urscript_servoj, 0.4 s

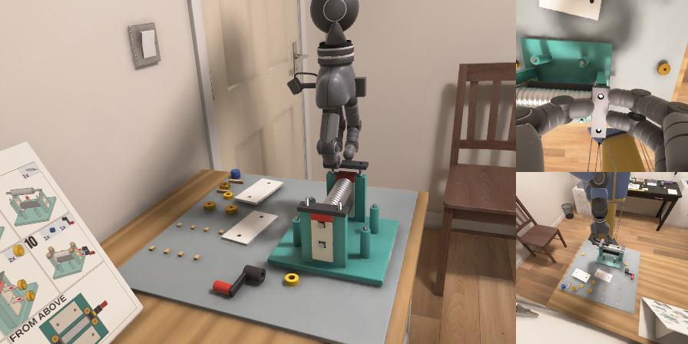R joints 117 28 -124 115 -61 13 -74, 679 -111 138, -1 0 -100, -38 -92 0, 14, tips 0 -21 159, 15 16 160, -15 16 160. Torso joints 713. Camera 778 612 429, 7 -92 -38, -100 -4 -8
servoj([2.0368, 0.4828, -2.1709, 2.0157, -1.0691, 0.2272, -1.2841])
rq_move(231)
set_thumb([0.000, -0.021, 0.159])
set_index([0.015, 0.016, 0.160])
set_middle([-0.015, 0.016, 0.160])
set_torso([0.713])

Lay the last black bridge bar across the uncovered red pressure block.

servoj([2.0183, 0.4831, -2.1770, 2.0143, -1.0622, 0.2072, -1.2865])
rq_move(255)
set_thumb([0.000, -0.014, 0.155])
set_index([0.015, 0.010, 0.157])
set_middle([-0.015, 0.010, 0.157])
